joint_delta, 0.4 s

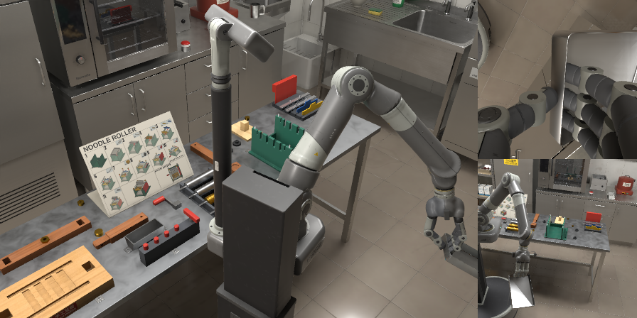R joints 5 34 -47 113 -1 41 6, 377 -427 1009, -14 -31 -94, 36 -90 24, 0, tips 0 -11 174, 30 10 178, 0 10 178, -30 11 178. Torso joints 815. Base. Camera -876 -477 2115, 66 47 -59, 58 -81 1

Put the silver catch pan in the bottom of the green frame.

R468427541509437592389500t500514495i500484492m500483491r500484491
